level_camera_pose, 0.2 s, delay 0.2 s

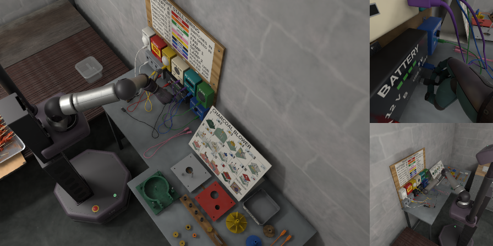R -45 1596 1094, 44 82 36, 64 0 -77, 4, tips 17 33 106, 18 60 109, 6 45 63, -10 43 56, -22 42 51. Base. Camera 1634, 1 87 50, 100 -1 0
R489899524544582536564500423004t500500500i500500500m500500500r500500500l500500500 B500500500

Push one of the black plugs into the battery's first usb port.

R490899524546582534558501418000t500507496i502491494r500499500l501499501
